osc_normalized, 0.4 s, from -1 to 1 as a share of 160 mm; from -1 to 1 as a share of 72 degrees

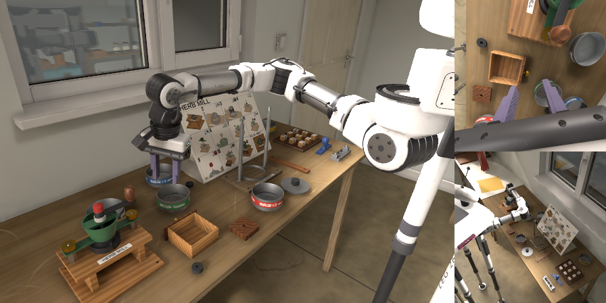R 743 96 198, 9 -3 -100, 99 11 9, 43. Base. Camera 372 637 590, 32 -84 -45, -93 -37 2

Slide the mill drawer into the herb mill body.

[0.026, -0.077, -0.152, 0.030, 0.106, 0.197, 0.22, 0.000, 0.000, 0.000]
